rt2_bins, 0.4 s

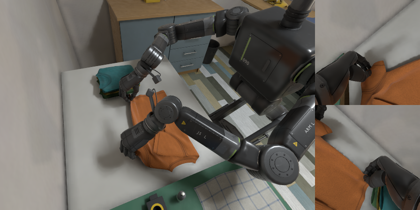R 599 -148 796, 1 0 -100, 100 -1 1, 0, tips 16 42 122, 21 56 125, 4 54 124, -12 52 122, -28 54 109. L 659 90 809, 4 0 -100, -100 0 -4, 0, tips 15 -42 123, 22 -57 125, 4 -56 124, -13 -52 122, -28 -54 109. Base. Camera 714 350 1364, -30 -57 -77, -92 38 7

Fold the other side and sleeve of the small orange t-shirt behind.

0 127 129 134 128 125 128 255 128 128 128 128 127 128 128 128 128 128 127 128 128 127 128 126 128 137 127 127 128 255 128 128 128 128 128 128 128 128 128 128 128 128 128 128 128 128 128 128
